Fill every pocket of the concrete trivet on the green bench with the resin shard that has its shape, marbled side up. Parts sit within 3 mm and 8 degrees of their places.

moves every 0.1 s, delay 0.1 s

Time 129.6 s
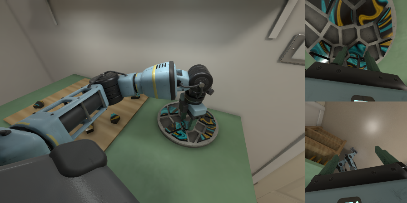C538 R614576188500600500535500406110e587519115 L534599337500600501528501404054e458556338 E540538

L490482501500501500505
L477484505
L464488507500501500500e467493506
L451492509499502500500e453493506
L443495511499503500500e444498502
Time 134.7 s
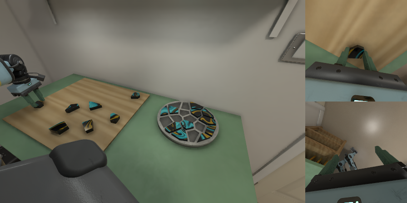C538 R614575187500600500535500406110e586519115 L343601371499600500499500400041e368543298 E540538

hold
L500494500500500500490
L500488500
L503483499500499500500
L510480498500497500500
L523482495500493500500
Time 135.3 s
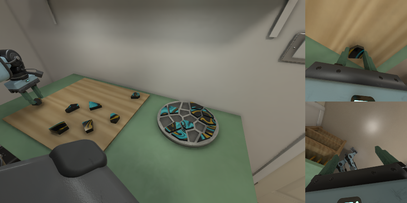C538 R614575187500600500535500406110e586519115 L345594371499600500501500400041e367542297 E540538

L536487493500488499500e492500486
L548491491499484499500
L557495490499481499500
L561499488499479500500
L561499488500479500500
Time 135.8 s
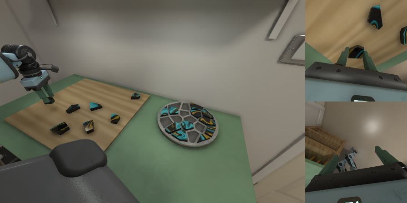C538 R614577188500600500535500406110e587519116 L373591367499600500532500405041e364541290 E540538

L562500488500479499500e501503502
L562500488499479499500e504506509
L562500488499479499500
L562500488500480499500
L562500488500480499500
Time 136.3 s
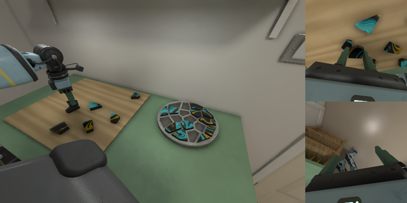C538 R614576188500600500535500406110e587519115 L407590360499600500566501425041e366542295 E540538

L561500489499479499500
L561500489499479500500
L561500489500479500500
L560500488500479500500
L560500488500479500500
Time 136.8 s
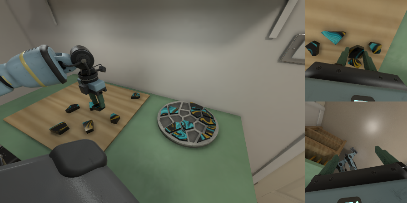C538 R614576188500600500535500406110e587519115 L441590354499600500590501457041e378545312 E540538

L561500489500479500500
L561500489500479500500e542510535
L561500489500479500500e545507532
L561499489500479499500
L561500488500479500500
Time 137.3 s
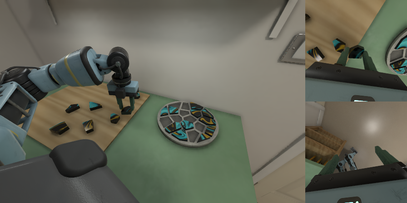C538 R614576188500600500535500406110e587519116 L475590349500600500600500495041e402551331 E540538

L561500488500479500500
L561500489500479500500
L560499489500480499500e556502512
L560500488500480499500e557498508
L560500489500479500500
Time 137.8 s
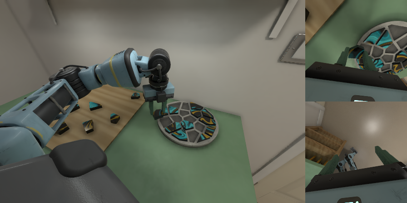C538 R614575187500600500535499406110e587519115 L509590343500600500594500534041e434552340 E540538

L561499489501479500500
L560499489501480499500
L554502490500482499500
L546504492500484499500
L535507494501488499500
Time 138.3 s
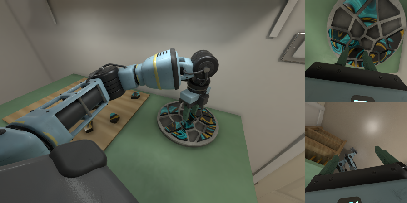C538 R614575187500600500535500406110e586519115 L540590337500600500576500566041e465551336 E540538

L524509496501492500500
L513510498500495500500
L506510500
L502507500
L500503500
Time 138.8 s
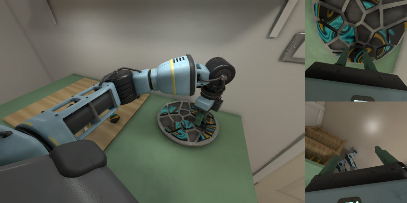C538 R614575187500600500535500406110e586519115 L547595336500600500570500572041e472553334 E540538

hold
hold
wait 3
L500504500500499500500
L500507499
L500507500
